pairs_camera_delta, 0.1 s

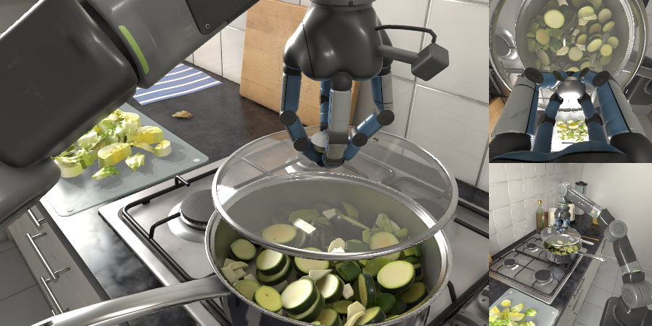R 91 -15 493, 2 86 50, -100 -1 6, 14, tips 0 -16 145, 13 0 145, 0 13 146, -13 0 145. Camera 1370, -2 -86 -50

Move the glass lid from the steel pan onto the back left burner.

position x=+1 y=-12 z=+19 rotation rx=+0.3 ry=+0.5 rz=-0.9 grip=-14 thumb thumb_x=+0 thumb_y=+27 thumb_z=-20 index index_x=-43 index_y=+0 index_z=-36 middle middle_x=+0 middle_y=-44 middle_z=-40 ring ring_x=+42 ring_y=+0 ring_z=-36
